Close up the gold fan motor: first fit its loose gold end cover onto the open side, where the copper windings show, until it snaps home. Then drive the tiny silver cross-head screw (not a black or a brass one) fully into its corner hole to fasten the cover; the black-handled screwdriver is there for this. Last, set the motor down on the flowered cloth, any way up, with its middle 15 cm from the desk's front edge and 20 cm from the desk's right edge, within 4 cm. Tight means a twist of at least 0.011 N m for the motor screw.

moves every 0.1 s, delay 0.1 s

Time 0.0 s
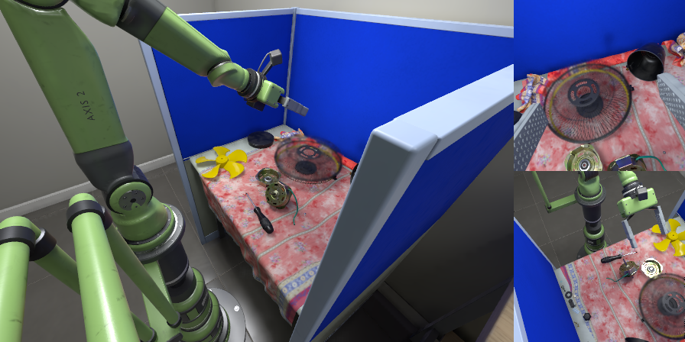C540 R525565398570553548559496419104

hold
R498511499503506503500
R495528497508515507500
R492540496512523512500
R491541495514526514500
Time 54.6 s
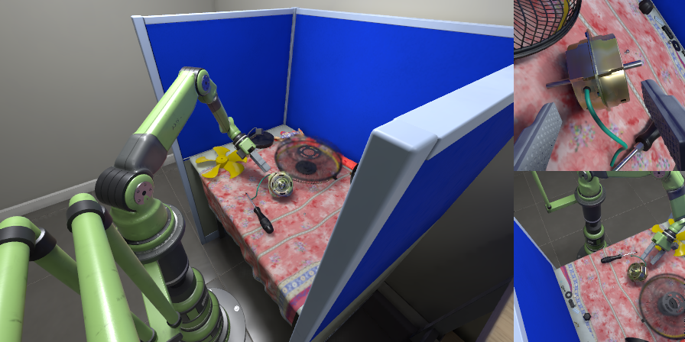C540 R512639412567556452506432427074

R503486495497486503495
R507475489493472507489
R512474483489463511500
R517484481487462512486
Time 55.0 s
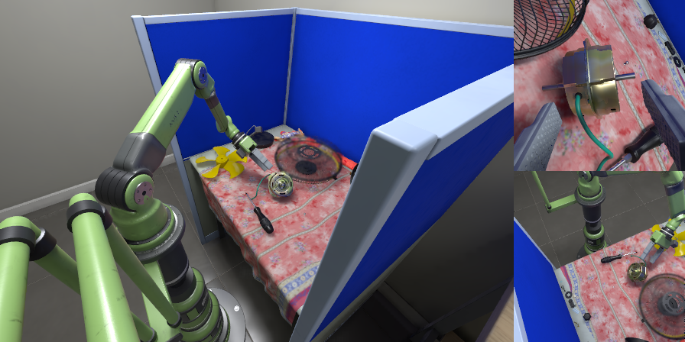C540 R513634410573557462521429432071

R521493480486461513500
R521500482485461514494
R520504483485461514500
R518505485485461513495
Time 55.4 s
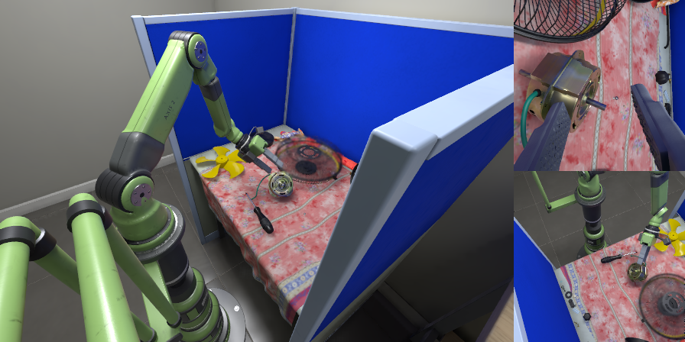C540 R521630402574566490561427468051

R517505485486461512500
R516504485486460511494
R515503484485459509500
R515503484484459507495
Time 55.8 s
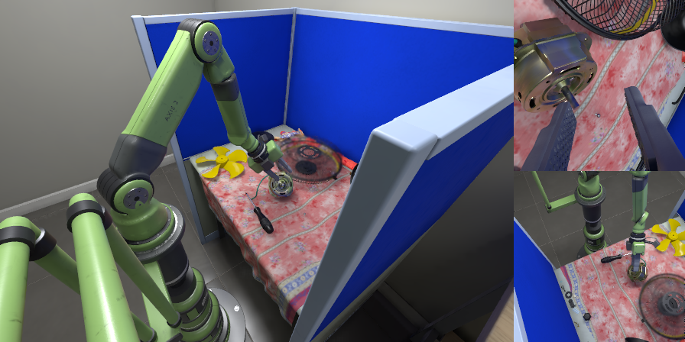C540 R528632396561578512576438519040

R515503484482460505500
R514504484481462504494
R513505484482464503500
R512506484483466504500
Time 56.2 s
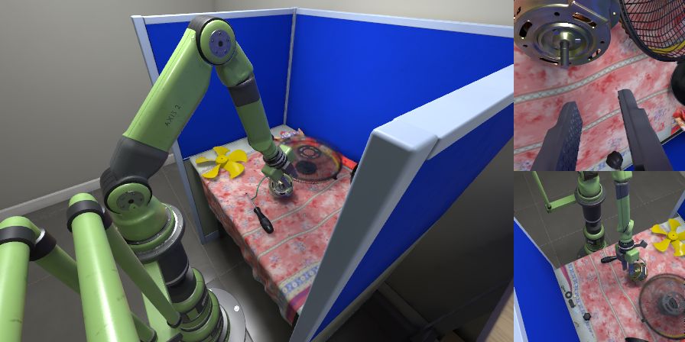C540 R533633390545587521556454569029

R510508485486470504500
R508508488490474504500
R507510490492476504500
R507514490492471506500
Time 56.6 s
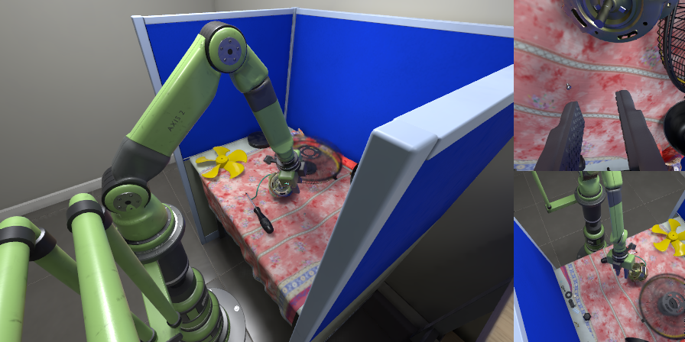C540 R537636384532593519525472593029

R507519489490466508500
R506524487486463510500
R505527487483463510500
R507533487484471507500
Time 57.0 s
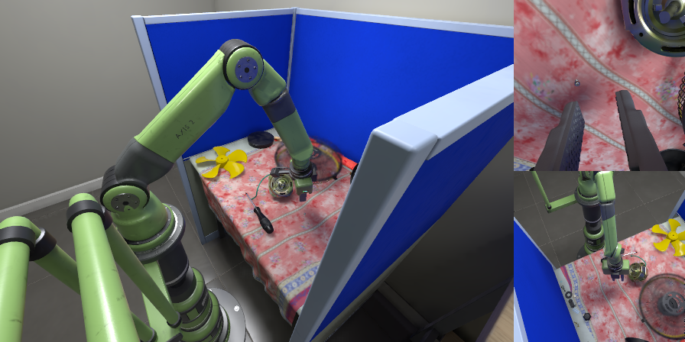C540 R540643380514598517485485598029

R509538487488480505500
R507530491493490502500
R504514496497496501500
hold
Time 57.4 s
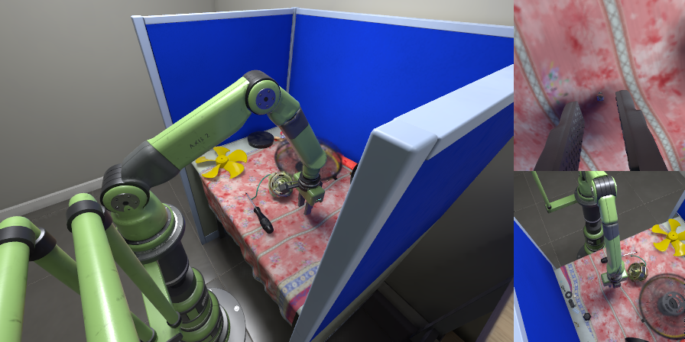C540 R543656375503600502456500590029

hold
hold
hold
R499507501500500500486
R498514501
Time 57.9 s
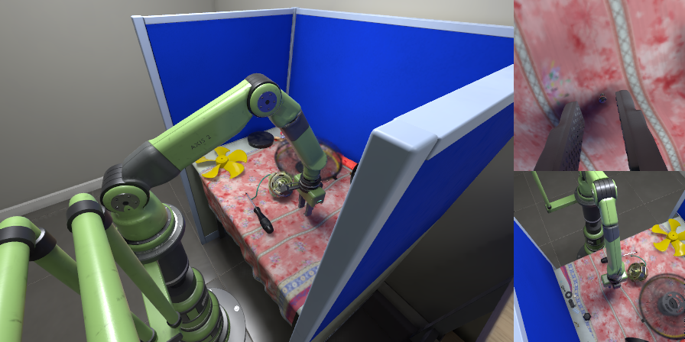C540 R543657375503600501456500590029

R498518501
R500514500
R500510500
R500506500
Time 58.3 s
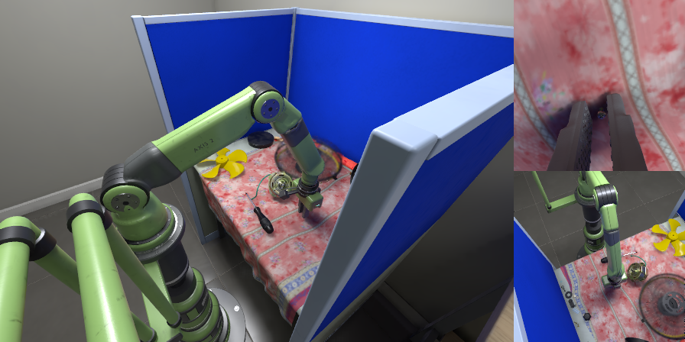C540 R543663375503600501456500590015

R500504500
hold
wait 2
R500500500500500500491
hold
